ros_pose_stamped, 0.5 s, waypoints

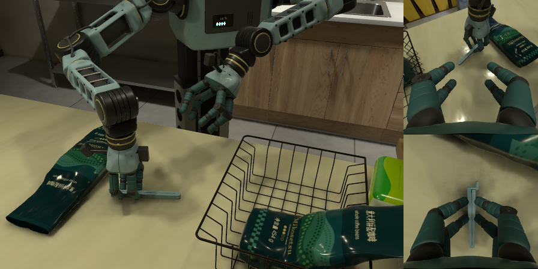R 460 -452 918, 0 0 -100, -89 46 0, 8, tips 19 -11 129, 19 14 130, -19 14 130, -19 -10 130. L 439 -269 1057, 17 -73 -67, -97 -22 0, 56, tips 19 36 131, 19 -36 131, -19 -36 131, -19 36 131. Camera 1079 -556 1452, -77 36 -53, 42 91 0
right_pose: {position: {x: 0.4601, y: -0.4519, z: 0.9176}, orientation: {x: -0.517, y: 0.856, z: 0.002, w: 0.001}}
right_gripper: {position: 0.0079}
right_thumb: {thumb_x: 0.0186, thumb_y: -0.0106, thumb_z: 0.1291}
right_index: {index_x: 0.0186, index_y: 0.0135, index_z: 0.1296}
right_middle: {middle_x: -0.0186, middle_y: 0.0136, middle_z: 0.1299}
right_ring: {ring_x: -0.0186, ring_y: -0.0103, ring_z: 0.1298}
left_pose: {position: {x: 0.4394, y: -0.2691, z: 1.0574}, orientation: {x: 0.713, y: -0.569, z: 0.321, w: 0.253}}
left_gripper: {position: 0.0557}
left_thumb: {thumb_x: 0.0186, thumb_y: 0.0361, thumb_z: 0.1311}
left_index: {index_x: 0.0186, index_y: -0.0358, index_z: 0.1314}
left_middle: {middle_x: -0.0186, middle_y: -0.0358, middle_z: 0.1308}
left_ring: {ring_x: -0.0186, ring_y: 0.0358, ring_z: 0.1311}

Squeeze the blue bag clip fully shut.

right_pose: {position: {x: 0.4686, y: -0.4887, z: 0.9172}, orientation: {x: -0.326, y: 0.945, z: 0.000, w: -0.001}}
right_gripper: {position: 0.0000}
right_thumb: {thumb_x: 0.0186, thumb_y: 0.0002, thumb_z: 0.1239}
right_index: {index_x: 0.0186, index_y: -0.0055, index_z: 0.1203}
right_middle: {middle_x: -0.0186, middle_y: -0.0067, middle_z: 0.1199}
right_ring: {ring_x: -0.0186, ring_y: 0.0092, ring_z: 0.1191}
left_pose: {position: {x: 0.4389, y: -0.2678, z: 1.0598}, orientation: {x: 0.713, y: -0.570, z: 0.319, w: 0.255}}
left_gripper: {position: 0.0558}
left_thumb: {thumb_x: 0.0186, thumb_y: 0.0368, thumb_z: 0.1310}
left_index: {index_x: 0.0186, index_y: -0.0365, index_z: 0.1314}
left_middle: {middle_x: -0.0186, middle_y: -0.0355, middle_z: 0.1308}
left_ring: {ring_x: -0.0186, ring_y: 0.0363, ring_z: 0.1310}
